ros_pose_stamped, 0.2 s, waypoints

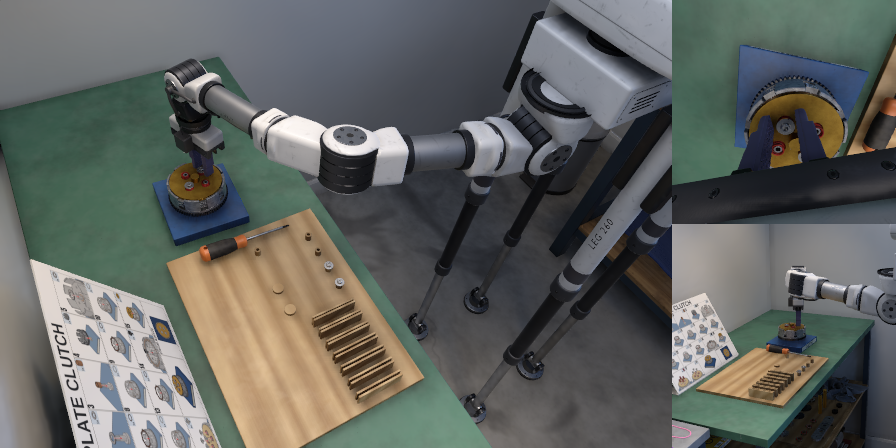R 743 -408 105, 0 0 -100, -37 93 0, 26. Base. Camera 932 410 933, -35 -52 -78, -87 49 7
pose: {position: {x: 0.7430, y: -0.4080, z: 0.1051}, orientation: {x: -0.187, y: 0.982, z: -0.002, w: 0.001}}
gripper: {position: 0.0256}
base: {forward: 0.0000, left: 0.0000, turn_left: 0.000}

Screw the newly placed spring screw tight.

pose: {position: {x: 0.7447, y: -0.4095, z: 0.1051}, orientation: {x: -0.431, y: 0.902, z: -0.002, w: 0.001}}
base: {forward: 0.0002, left: 0.0002, turn_left: 0.000}
